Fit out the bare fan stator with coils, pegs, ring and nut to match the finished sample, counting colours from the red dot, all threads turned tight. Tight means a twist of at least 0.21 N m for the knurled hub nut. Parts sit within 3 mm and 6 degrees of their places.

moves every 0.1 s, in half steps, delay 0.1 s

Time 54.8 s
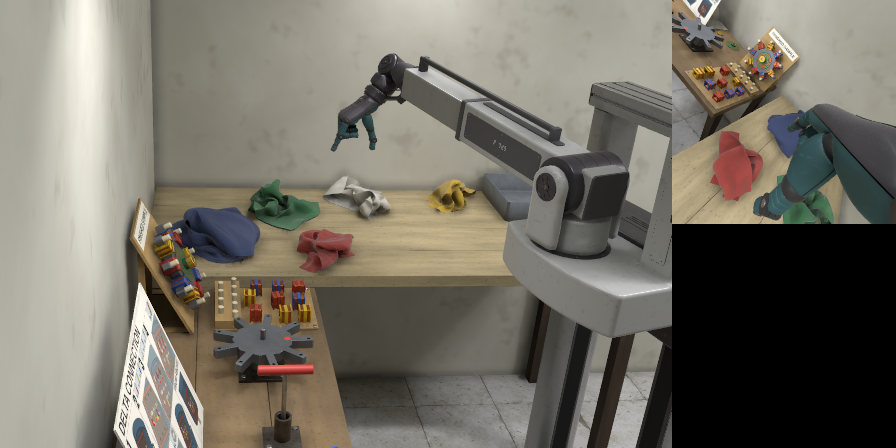C524 R523680772500600500408500460065t515490622i516603619m506537587r491531579l481532571e558631764

R490508478500498500500t500502500i500499500
R479518456500496500500t500505500i500496501
R469526432500494500500t500508500i500493502
R463532417500492500500t500510500i499491503
R460538408500492500500t500511500
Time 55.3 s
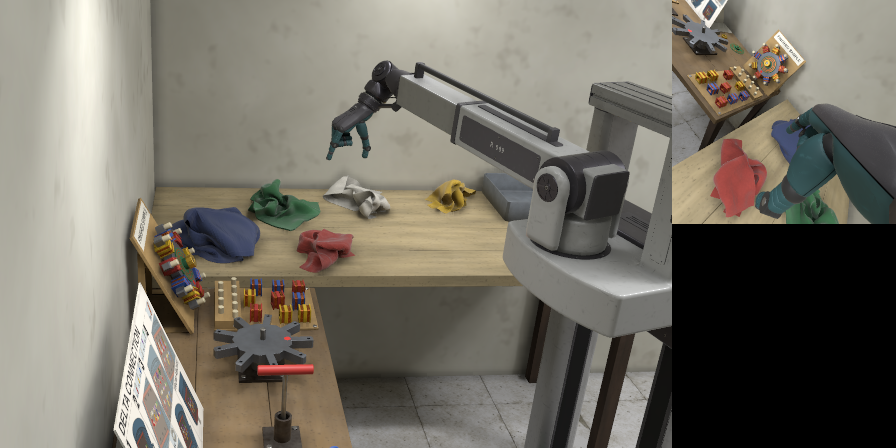C524 R517685760501600499410500456054t515498622i516597620m506537587r491531579l481532571e553636754

R456540403500492500500t500511500i500494501
R455542402500490500500t500511500i500494501
R455540402500490500500t500510500i500492501
R455540402500490500500t500507500i500492501
R456542403499490502500t500505500i500491501
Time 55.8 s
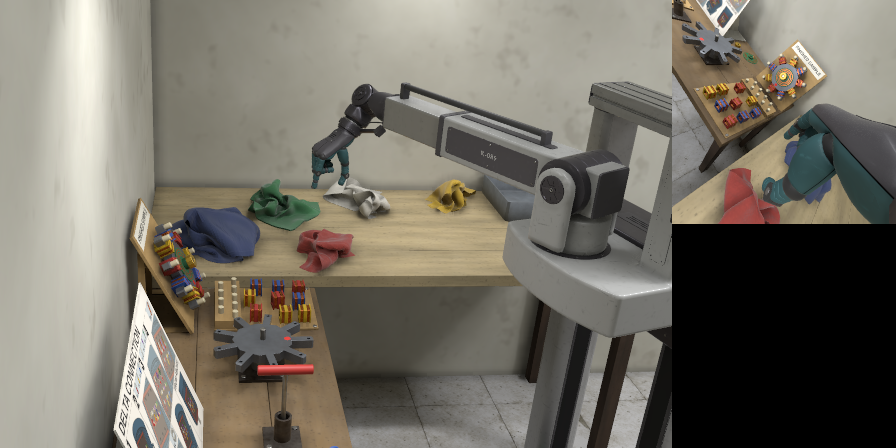C524 R506696735501600500414501449033t515513622i515586622m506537587r491531579l481532571e542645733

R456540403499492502500t500504500i500490501
R455540402500492500500t500504500
R455540402500490500500t500505500i500496500
R455542402499490502500t500505500
R456542403499492502500t500499500i500497500
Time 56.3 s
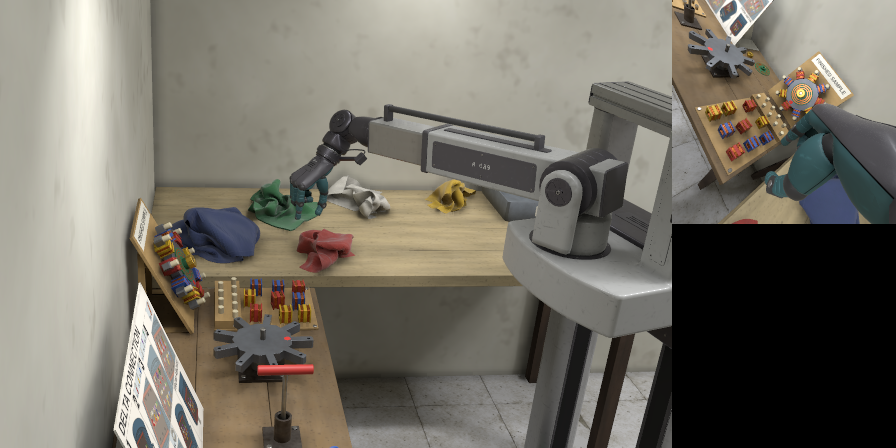C524 R494707709501600500419501441022t515519622i515576623m506537587r491531579l481532571e532654712

R456542403500492500500t500499500
R456542403500490500500t500501500
R455540402499490502500t500503500
R455540402499490502500
R456540403500492500500
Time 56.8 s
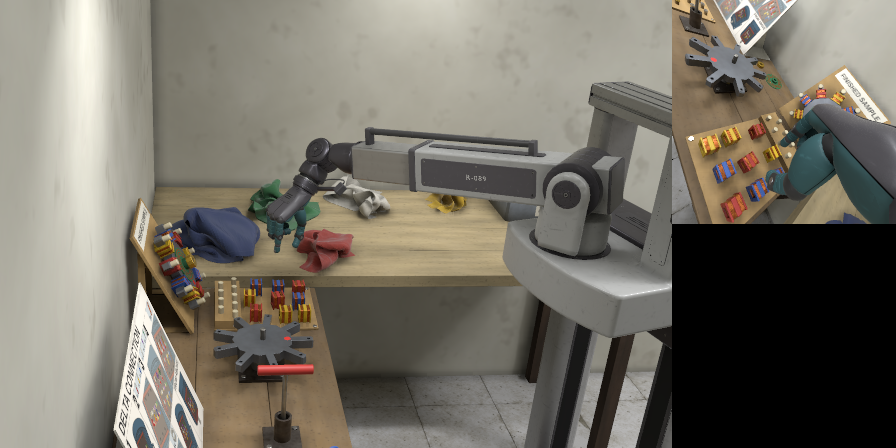C524 R482718684501600500424500435019t515521622i515574623m506537587r491531579l481532571e521663692

R461538412500492500500
R465532426500492503500
R472526443
R480516459499496502500
R490508478
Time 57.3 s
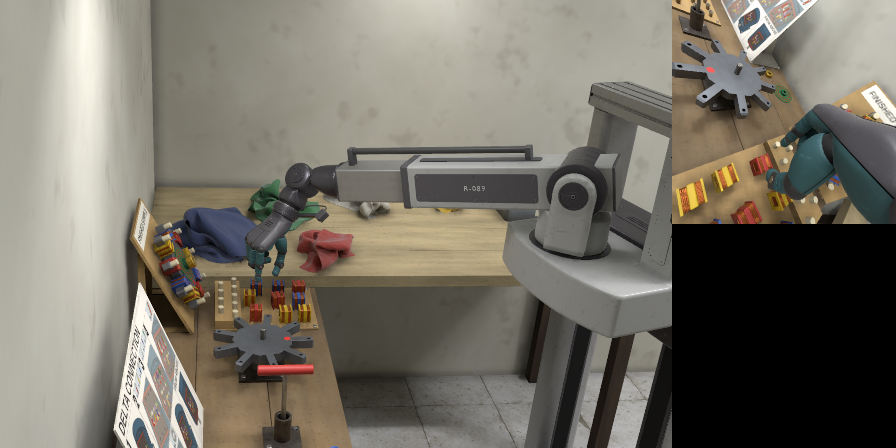C524 R474726667500600500428500430019t515521622i515573623m506537587r491531579l481532571e513670679

hold
hold
hold
R497504500500494500500
R494510500500484500500
R494514500500476500500
